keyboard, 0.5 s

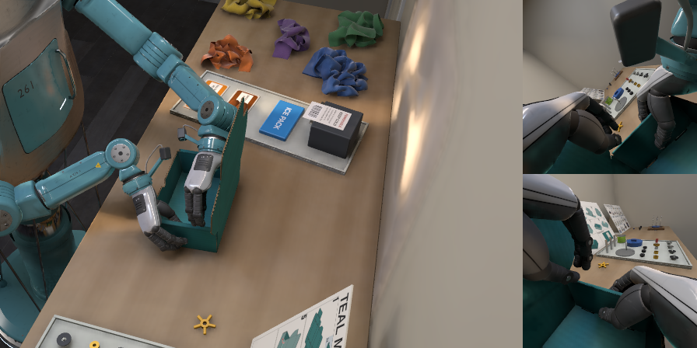R -107 986 745, 70 71 -6, -13 5 -99, 4, tips 15 36 123, 21 56 124, 5 56 124. L -69 910 741, 4 92 -39, 23 37 90, 8, tips 15 -35 124, 21 -58 126, 4 -58 125. Base. Camera 1883, 5 72 69, 100 -7 0

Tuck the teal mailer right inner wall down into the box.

R> f2 x4 L> a4 f14 w10 i1 e1 j4 x1
